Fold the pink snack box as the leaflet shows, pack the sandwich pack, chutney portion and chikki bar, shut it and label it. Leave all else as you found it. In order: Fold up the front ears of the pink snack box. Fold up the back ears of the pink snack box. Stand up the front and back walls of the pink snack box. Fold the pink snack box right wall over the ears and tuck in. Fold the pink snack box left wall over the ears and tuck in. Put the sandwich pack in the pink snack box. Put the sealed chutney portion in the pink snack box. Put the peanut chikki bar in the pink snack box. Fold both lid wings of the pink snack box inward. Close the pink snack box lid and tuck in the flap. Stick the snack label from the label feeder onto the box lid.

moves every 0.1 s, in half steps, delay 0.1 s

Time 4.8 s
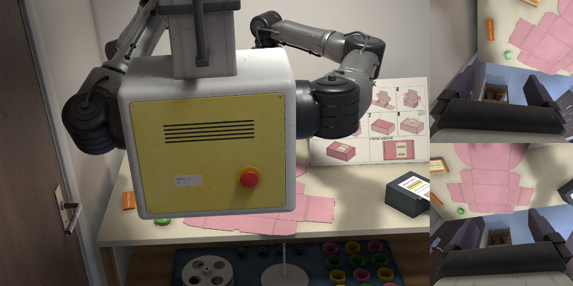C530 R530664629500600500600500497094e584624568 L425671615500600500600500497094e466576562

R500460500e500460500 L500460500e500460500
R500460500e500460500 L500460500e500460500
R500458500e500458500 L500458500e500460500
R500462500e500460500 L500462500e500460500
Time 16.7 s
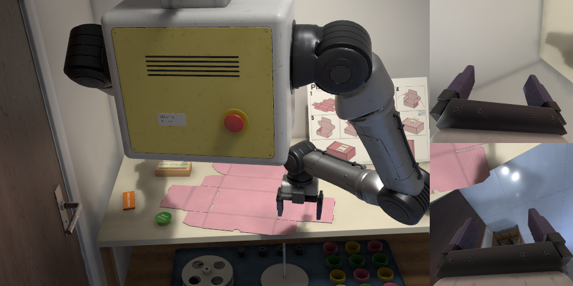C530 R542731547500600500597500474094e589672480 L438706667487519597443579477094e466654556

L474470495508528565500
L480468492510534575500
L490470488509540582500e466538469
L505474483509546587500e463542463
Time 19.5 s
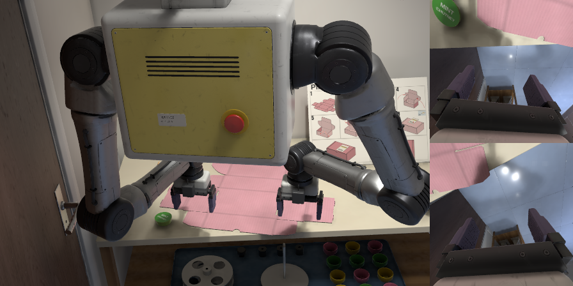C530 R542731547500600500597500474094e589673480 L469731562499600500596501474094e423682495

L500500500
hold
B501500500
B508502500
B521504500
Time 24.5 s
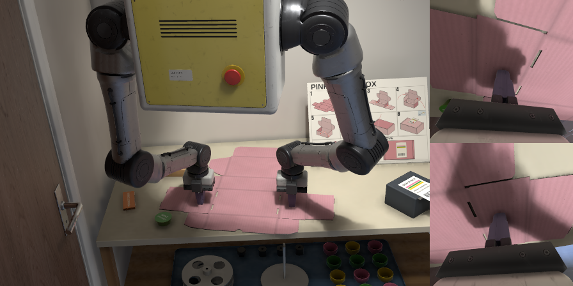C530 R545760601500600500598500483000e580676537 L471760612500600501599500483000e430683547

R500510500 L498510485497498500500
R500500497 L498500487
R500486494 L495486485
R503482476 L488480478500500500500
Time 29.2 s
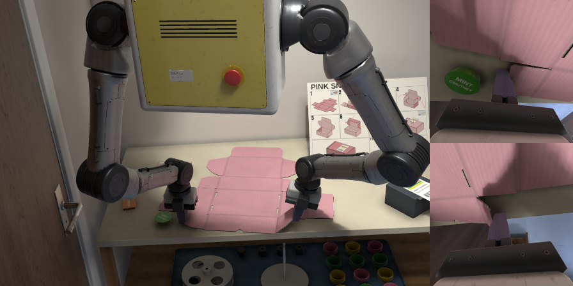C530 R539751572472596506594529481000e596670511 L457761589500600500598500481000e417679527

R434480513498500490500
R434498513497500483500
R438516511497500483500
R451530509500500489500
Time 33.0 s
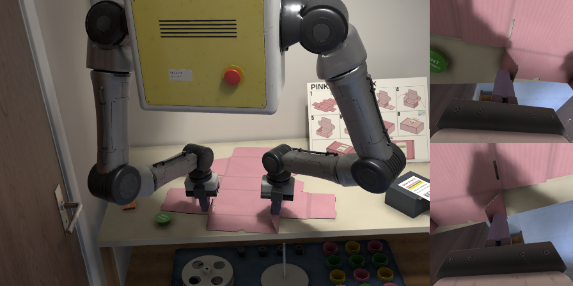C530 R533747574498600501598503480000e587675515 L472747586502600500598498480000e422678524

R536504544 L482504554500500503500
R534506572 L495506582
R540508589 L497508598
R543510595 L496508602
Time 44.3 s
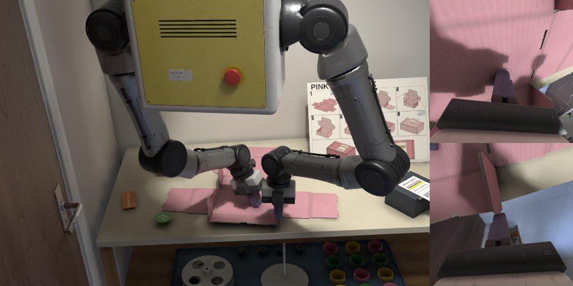C530 R530743568498600493598500481000e585676516 L517760602534593484583462459000e452681554

R516480580492502500500 L498518493
R516498577490500502500
R514508573493500502500
R509510544494500500500
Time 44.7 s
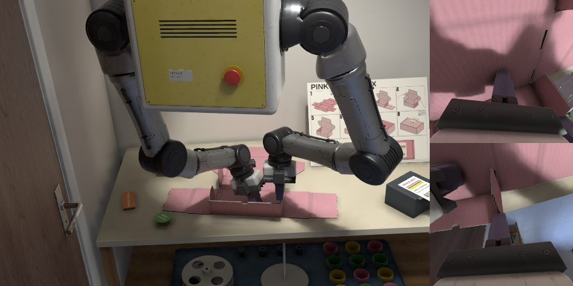C530 R533740585497599487598500481000e583676529 L517760602534593484583462460000e452681554

R503500517
R502480504503500500500
R502462510506500500500
R509468544506500500500 L498518496
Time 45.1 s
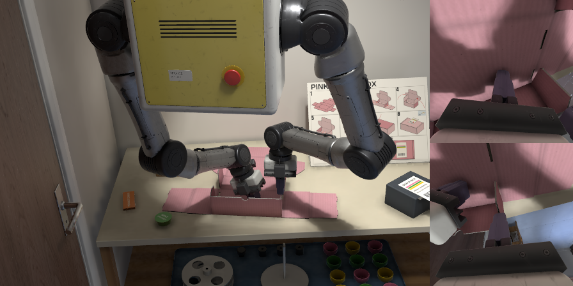C530 R534738589497599486598500481000e584676531 L517760602534593484583462460000e452681555

R517484581504500498500 L499518499
R521498604504500498500
R520506605506500500500
R521510607506500500500
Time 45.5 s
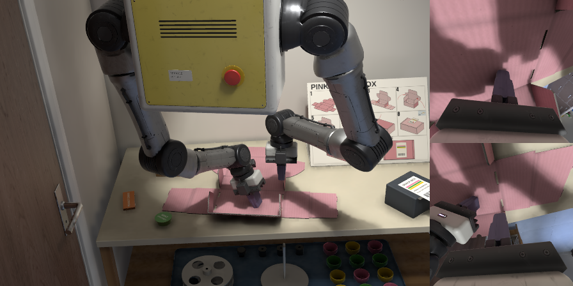C530 R537735606498599490598500481000e581674545 L517760602534593484583462460000e452681555

R521510607507500498500
R521508607
R521510604504500498500
R523512605507500498500
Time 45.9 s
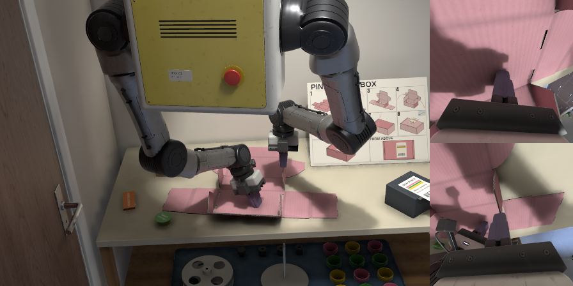C530 R542737629499600493598500481000e574670562 L517760602534593483583462460000e453681555

R521520598507500498500
R513548566507500498500
R504576531
R502576504506500500500
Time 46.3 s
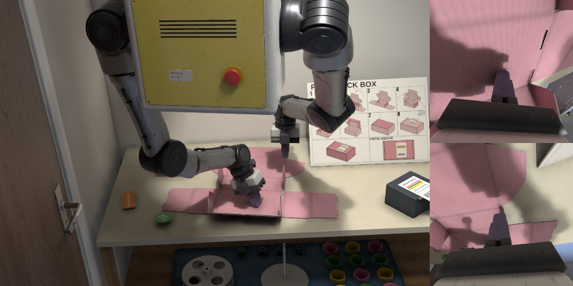C530 R545745646499600497598500481000e561663577 L517760602534593483583462460000e452681555

R501554499507500498500
R501532487
R495512476
R498492473507500498500 L499518501
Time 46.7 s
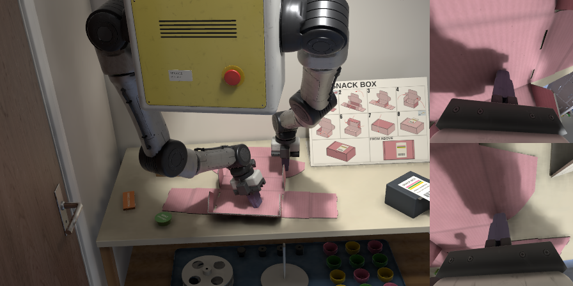C530 R545755645500600500598500481000e558663577 L517760602534593483583462460000e453681555

R499476477517500497500e564536434 L500518503
R496464472524500495500 L500518506
R493456461530500495500
R491454451534500493500
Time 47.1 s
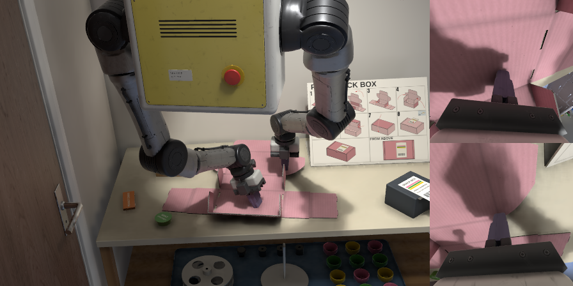C530 R544748641503599515598500481000e572670562 L517760602534592483583462460000e453681555

R491460442534500493500
R487470434532500494500
R487478431532500494500
R487490431522500496500 L500518503
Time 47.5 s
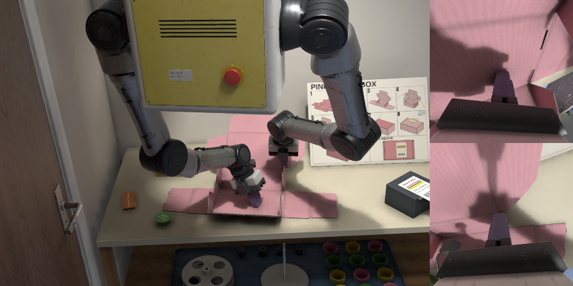C530 R542739630508591541598500481000e580675542 L517760602534592483583462460000e453681555

R487500434 L499518501
R489510438
R491518442
R493520461e505502477 L490502502503496506500
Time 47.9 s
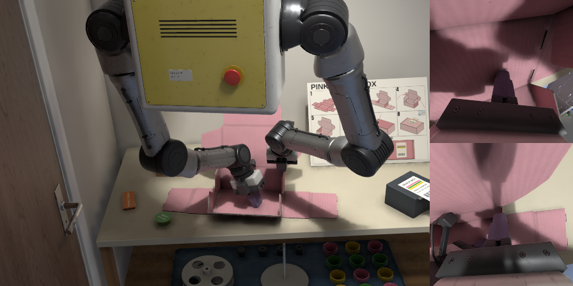C530 R540738617509588547598500481000e582676531 L517760602534593483583462460000e453681555

R498514482 L478480504505492513500
R501508499 L461452507506490517500
L454424509506488517534
L451414506506488517500
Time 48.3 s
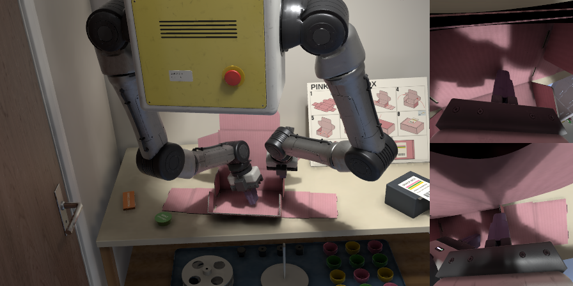C530 R539739614509588547598501481000e583676530 L512753603527596488588471463000e448682549

L449414505505488515500
L437428494503488517500
L426448480505488518500
L414476464505488518500
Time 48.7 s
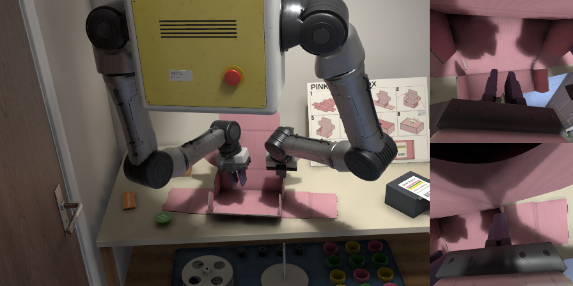C530 R539739614509588547598501481000e583676530 L500736603516599494594483471026e440683541

L410500453505488518500
L420510456506488517500
L441510467505488515500
L465506482503492511500
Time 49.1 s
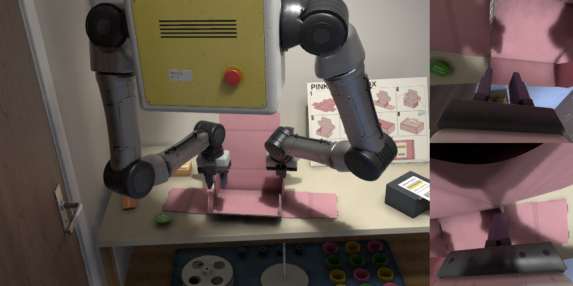C530 R539739614509588547598501481000e583676530 L482736594504600499598496479034e430681530

hold
hold
hold
hold
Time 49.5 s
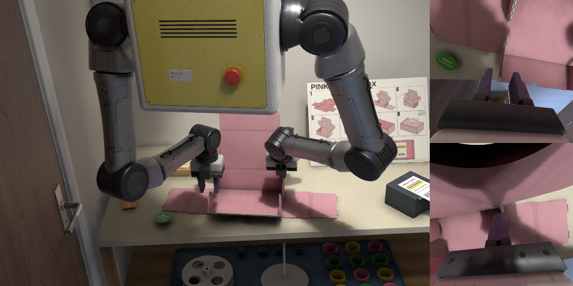C530 R539739614509588547598501481000e583676530 L480736593501600500598500481034e429681529

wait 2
R500506500 L499544499
R500506497 L499582499
R498508496 L499586499
R500508494 L500566503500498500500
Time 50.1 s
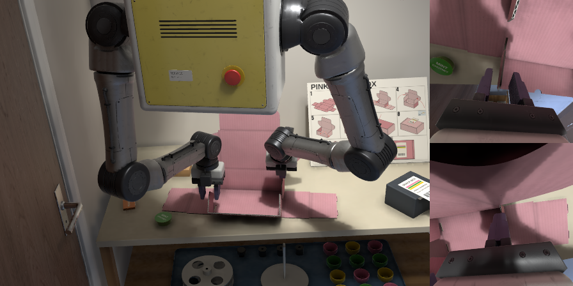C530 R539739614509588547598500481000e583676530 L480747593500600500598500481034e430681531

R500508494 L502540518
R500508494 L506516535
L509512544
L509514544e510506548
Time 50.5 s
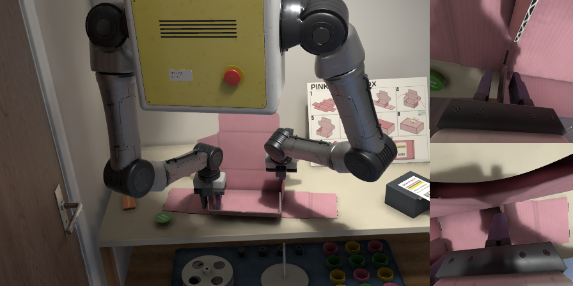C530 R539740613509588547598500481000e582676529 L481754598500600500598500482034e433682538

L506514541e510504545
L504514539
L507518539
L506520535500500500466
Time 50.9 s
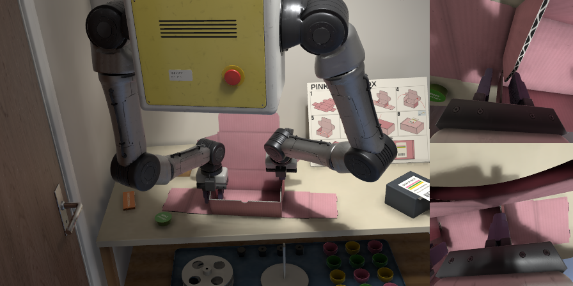C530 R538740613509588547598500481000e582676529 L482756608500600500598500482034e436683547

L502518521
L500514506
hold
R503504494497500500500
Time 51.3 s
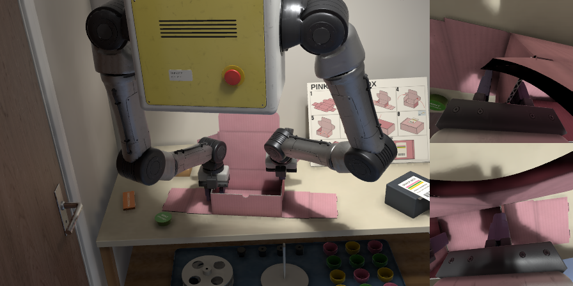C530 R538740613509588547598500481000e582676529 L483758612500600500598500482025e438683550

R506490481490500502500
R517476467482500502500
R545482454478500504500
R573502448478500504500
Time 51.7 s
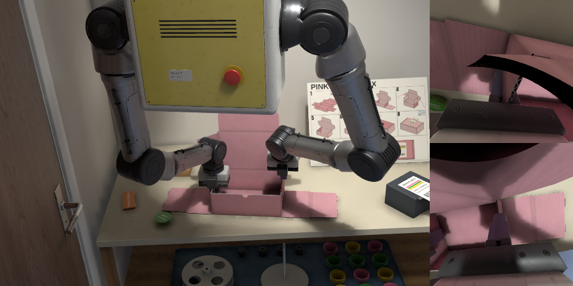C530 R541737608507592539598500481000e588674526 L483758612500600500598500482003e438683550

R588516446478500504500
R590520447479500505500
R591526451479500505500e562462483
R592536457478500504500
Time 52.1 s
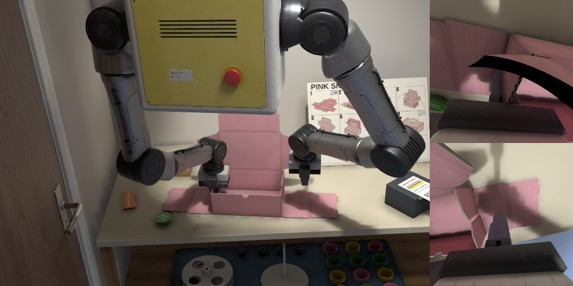C530 R559740597504597524598500481000e601667521 L483758612500600500598500482002e438683550

R589544465478500504500
R581548471479500505500
R569542479480500504500
R547530484480500504500
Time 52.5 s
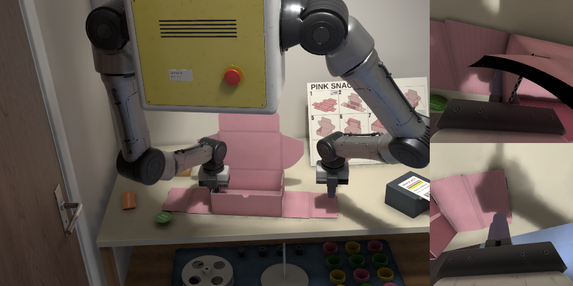C530 R578749590501600508598500481000e607663522 L483758612500600500598500482002e438683550

R525516491487500502500
R510504495494500500500
hold
hold
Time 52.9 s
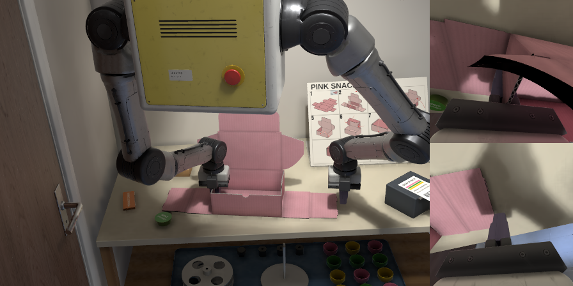C530 R582752588500600500598500481000e608662523 L483758612500600500598500482002e438683550

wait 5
R500502497
hold
hold
hold
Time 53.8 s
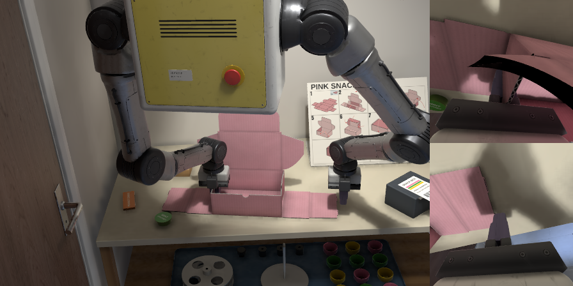C530 R582752588500600500598500481000e608663523 L483758612500600500598500482002e438683550

R499516499
R499530499
R497536497
R499534499
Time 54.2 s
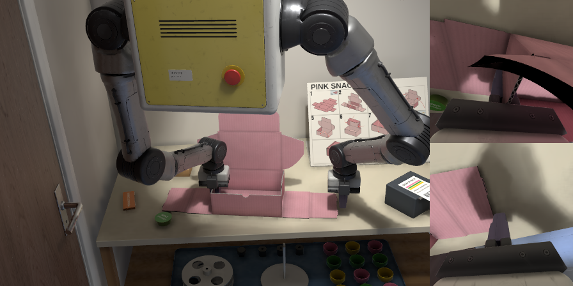C530 R582757588500600500598500481000e605665524 L483758612500600500598500482002e438683550

R499526499
R499516499
R494506500
R487500502
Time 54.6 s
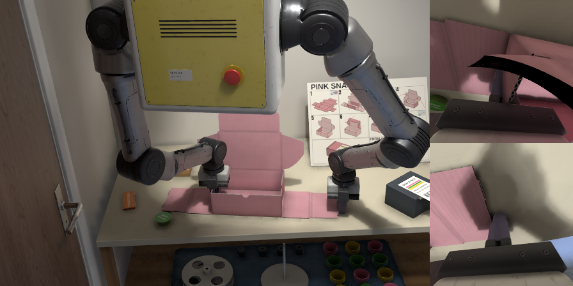C530 R581761588500600500598500481000e603666526 L483758612500600500598500482002e438683550

R487494502
R490488502
R487480502502500507500
R485472502503500514500
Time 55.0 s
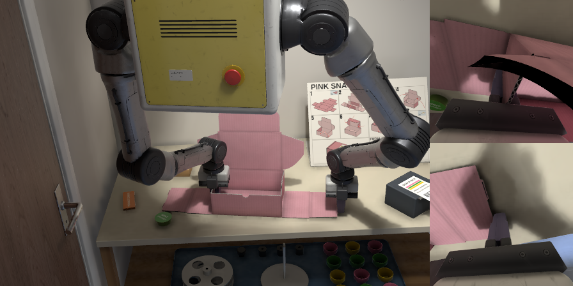C530 R581759588500600500598500481000e604666525 L483758612500600500598500482002e438683550

R480468501504500525500
R476470502506500535500
R470472505507500539500
R462472506509502541500
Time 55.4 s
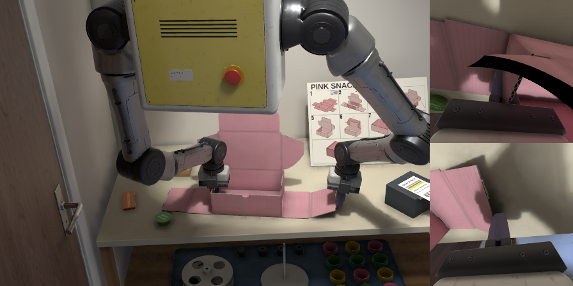C530 R578752588479598504596521482000e608662522 L483758612500600500598500482002e438683550

R454478509509502541500
R445488509507500539540
R442504509507500534540
R451512509507502525540e479518508
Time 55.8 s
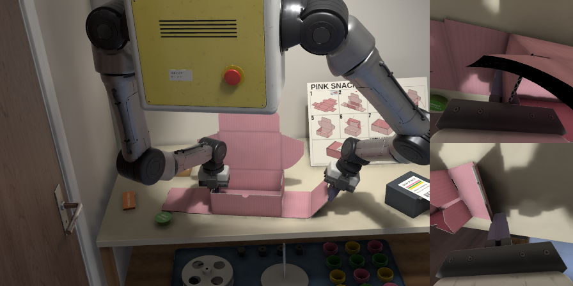C530 R569749590454588508587547484000e608663521 L483758612500600500598500482002e438683550

R462516506505502515540
R463516504500500506540
R458500505500500497540
R466474507500500492540
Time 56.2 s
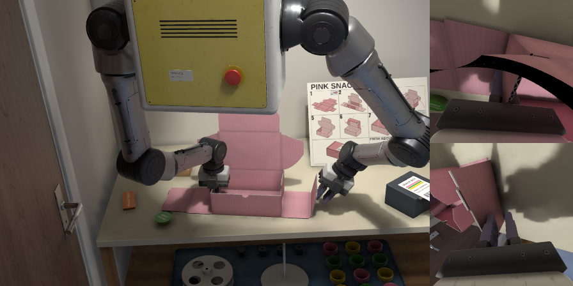C530 R562750591449585510584552484026e606664522 L483758612500600500598500482002e438683550

R472458504500500489532
R458458507498500487500
R445466509497500486500
R434474513497500486500
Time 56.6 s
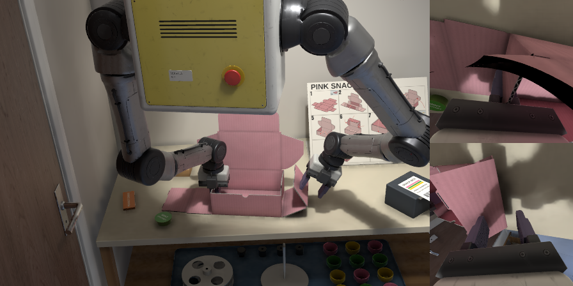C530 R554741593457590508588544483058e606664523 L483758612500600500598500482002e438683550

R416482515498500485500
R409490516497500483500
R416502515496500480500
R438514511496500478460
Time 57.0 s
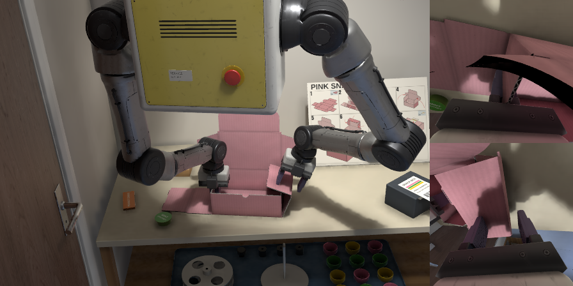C530 R537739596469595506593532482058e595671529 L483758612500600500598500482002e438683550

R463526504495500476460
R485532502495500476460
R496536499496500478500
R501536499496500480460
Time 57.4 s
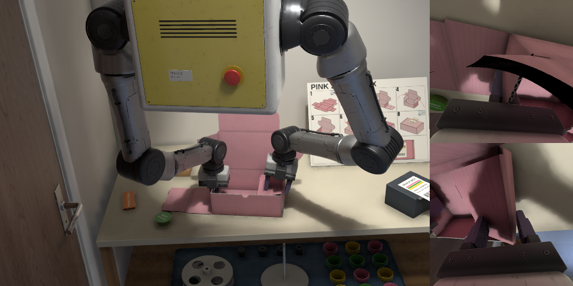C530 R531745597485599503597515481046e586675534 L483758612500600500598500482002e438683550

R504534498497500483467
R500534497498500487500
R501530496498500490500
R505528494498500490500
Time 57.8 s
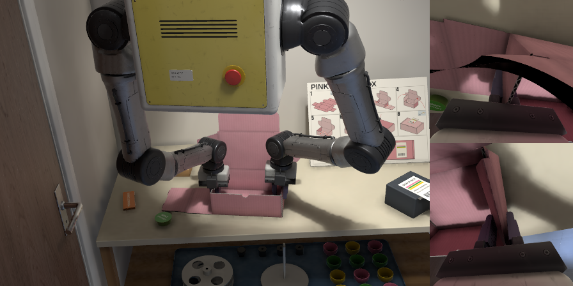C530 R535750597498600501598502481018e583675536 L483758612500600500598500482002e438683550

R505530494
R508532494
R507524493
R500498497500500500500 L500500497500500500500
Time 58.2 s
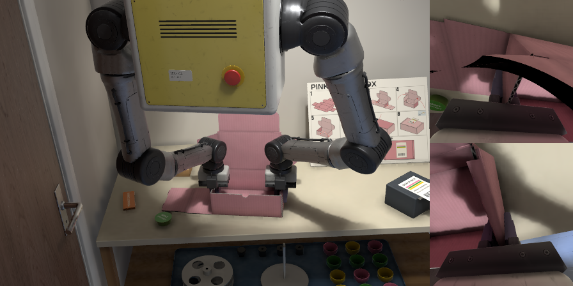C530 R535754597500600501598500481014e582676537 L483758612500600500598500482002e438683550

hold
hold
hold
hold
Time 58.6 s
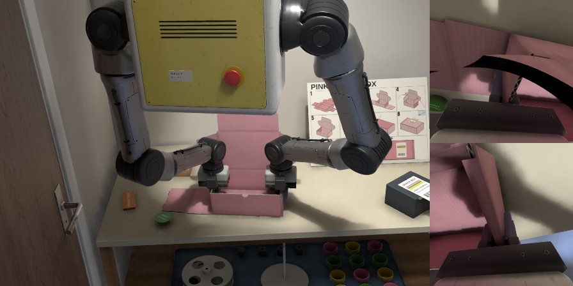C530 R535753597500600500598500481014e582676537 L483758612501600500598499482002e437683550

R503506500 L499508499
R506512500 L497512497500500506500
R507518498 L497512497
R506522500500500500494
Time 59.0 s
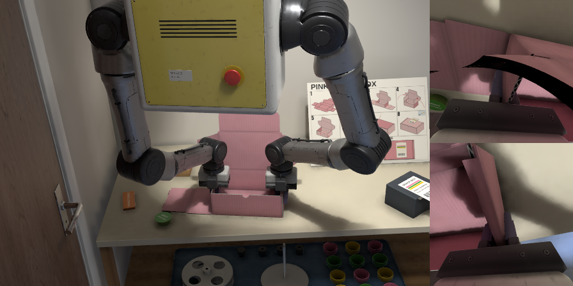C530 R536754597500600501598501481014e581676537 L483758612500600500598500482002e438683550

R504528498
R506530497499500499500 L496512496500500503519
R506532497
R506532497
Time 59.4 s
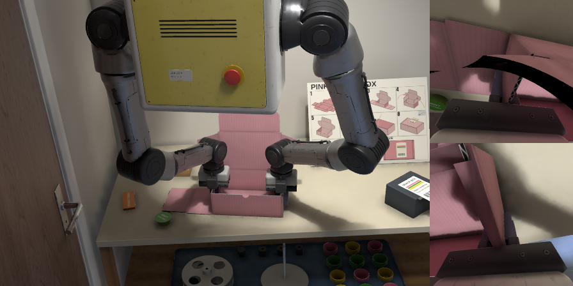C530 R536756597500600500598500481013e580676537 L483758612500600500598500482002e438683550

R503532497
L496508496
R503532497 L497484494
L497454494
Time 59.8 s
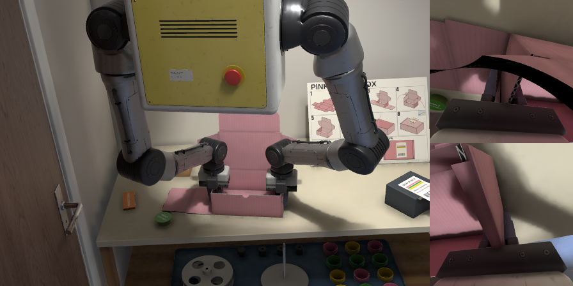C530 R536756597500600500598500481011e580676537 L483757611499600500598501482021e437683549

L494418497
L487400499
L459416500
L428444507500500500478
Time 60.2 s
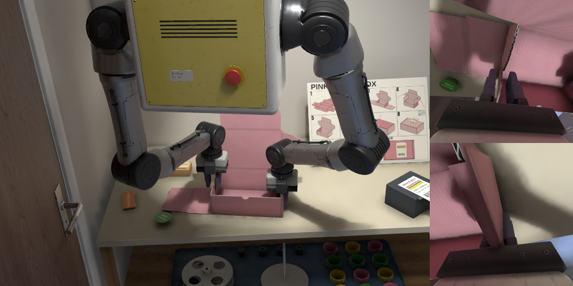C530 R536756597500600500598500481009e580676537 L480739611499600501598501482021e433683545

R500524497 L401480510
R500516497 L393510510
R500514497 L390532510
L396540513
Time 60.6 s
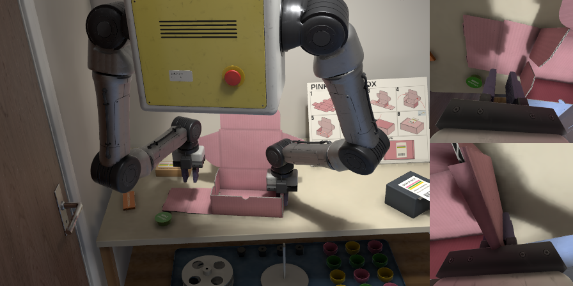C530 R536756597500600500598500481009e581676537 L459740613499600500598501482014e419681543

L400548511
L407554509
L424548509
L445534506
